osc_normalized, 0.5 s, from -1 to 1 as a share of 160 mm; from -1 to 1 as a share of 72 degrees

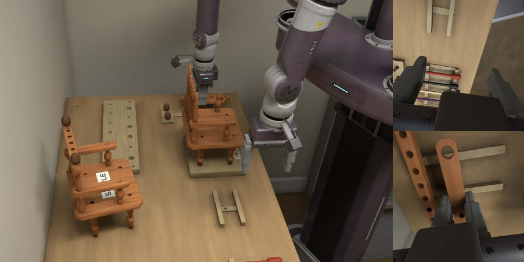R 227 -390 63, 0 0 -100, 37 93 0, 21. L 362 83 203, 0 0 -100, -91 42 0, 90. Base. Camera 970 667 925, -45 -65 -61, -84 53 6

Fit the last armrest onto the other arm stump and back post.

[0.037, -0.013, 0.322, 0.001, -0.002, 0.481, 1.00, -0.002, 0.001, 0.001, 0.000, 0.000, 0.000, -0.91, 0.000, 0.000, 0.000]
